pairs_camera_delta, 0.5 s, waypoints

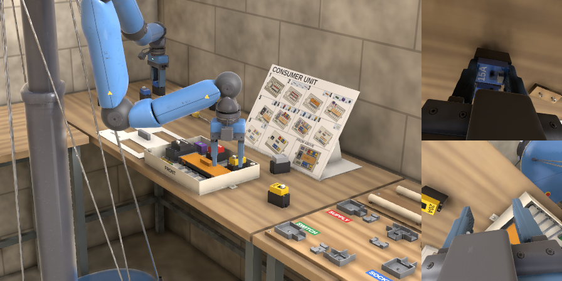R 47 59 1905, 0 94 35, -100 -3 9, 62. L -224 -248 2876, 0 94 35, 58 29 -76, 43. Base. Camera 850, 0 -94 -35

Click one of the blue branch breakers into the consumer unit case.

R: position x=+0 y=-14 z=-6 rotation rx=-0.1 ry=-0.4 rz=-0.2 | L: position x=+0 y=-14 z=-5 rotation rx=+0.1 ry=+0.3 rz=+0.6 grip=-9 | base forward=+0 left=+0 turn_left=+0.0
